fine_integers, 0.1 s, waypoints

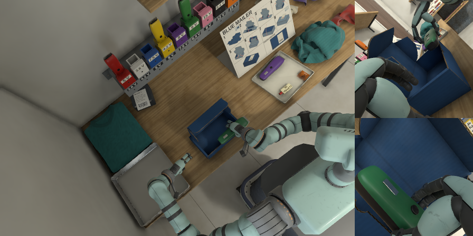R 403 86 118, 21 1 -98, 97 10 21, 41, tips 15 12 105, 18 65 105, 3 66 105. L 410 353 119, 13 -40 -91, -28 86 -42, 53, tips 13 -6 105, 18 -72 106, 4 -72 105. Base. Camera 146 317 1268, 38 -5 -92, -56 -81 -19
40282,8602,11787,20031,22136,2265,4067,1477,1236,10469,1840,6510,10540,295,6616,10493,41012,35330,11938,-4718,29673,-6596,5286,1287,-645,10466,1760,-7181,10563,365,-7201,10521,0,0,0

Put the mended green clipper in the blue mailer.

41199,12457,11525,19301,22889,2418,2573,1698,4441,9477,1743,4425,10040,313,5460,10195,40997,35277,11962,-4862,29686,-6612,5307,1279,-636,10384,1762,-7174,10566,365,-7277,10520,33,5,-2
